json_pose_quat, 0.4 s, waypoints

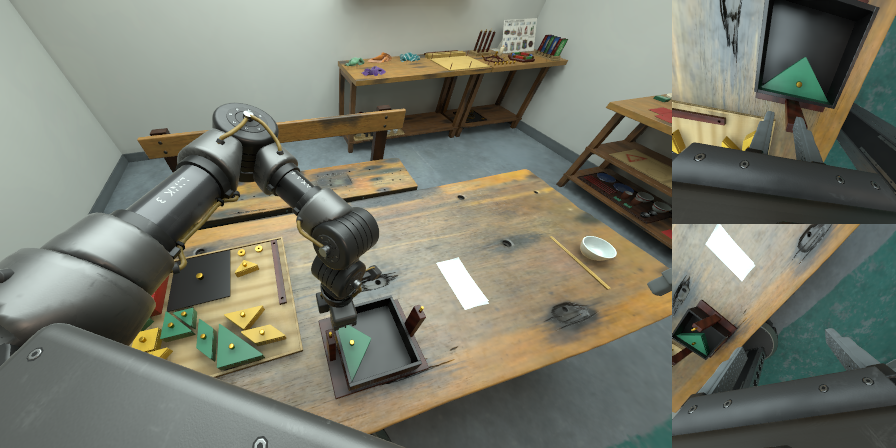R 433 -462 1209, 0 0 -100, 0 -100 0, 110. L 348 79 966, 0 0 -100, -86 -51 0, 28. Base. Head 16 48. Camera 126 20 1548, 64 18 -74, 27 -96 0
{"right": {"position": [0.433, -0.462, 1.209], "rotation": [0.001, -1.000, 0.000, 0.000], "gripper": 0.110}, "left": {"position": [0.348, 0.079, 0.966], "rotation": [0.001, 0.870, -0.494, 0.003], "gripper": 0.028}, "base": [0.000, 0.000, 0.000], "head": [0.278, 0.837]}

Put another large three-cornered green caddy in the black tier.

{"right": {"position": [0.433, -0.461, 1.209], "rotation": [0.000, -1.000, 0.000, 0.000]}, "left": {"position": [0.331, 0.234, 0.934], "rotation": [0.001, 0.870, -0.494, 0.000]}, "base": [0.000, 0.000, -0.001]}
